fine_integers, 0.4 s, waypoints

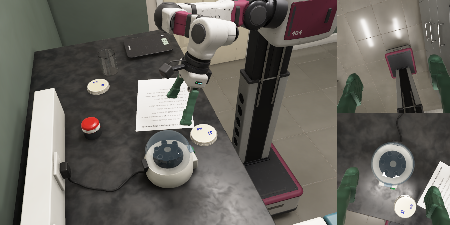R 361 -536 248, 5 -37 -93, -100 -5 -3, 100. L 526 -28 316, 0 0 -100, 0 -100 0, 100. Camera 942 -678 794, -71 14 -69, 25 97 -6
36130,-53585,24767,20753,-19896,4281,9975,52633,-2785,31582,-31412,1,-1,10000

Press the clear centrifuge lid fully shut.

done
